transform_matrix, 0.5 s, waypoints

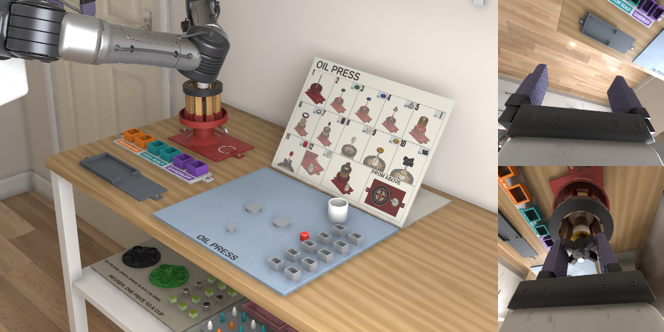R 638 -234 207, 0 0 -100, 92 -40 0, 46. L 378 -30 387, 0 0 -100, -12 -99 0, 94. Base. Camera -989 -1202 837, 80 41 -44, 46 -89 1
right matrix: 0.403 0.915 -0.001 0.638 0.915 -0.403 -0.001 -0.234 -0.001 -0.001 -1.000 0.207; gripper: 0.046
left matrix: 0.993 -0.119 0.002 0.378 -0.119 -0.993 0.004 -0.030 0.002 -0.004 -1.000 0.387; gripper: 0.094
base: 0.000 0.000 0.000

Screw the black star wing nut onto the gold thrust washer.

right matrix: 1.000 0.030 -0.001 0.638 0.030 -1.000 0.001 -0.234 -0.001 -0.001 -1.000 0.206; gripper: 0.036
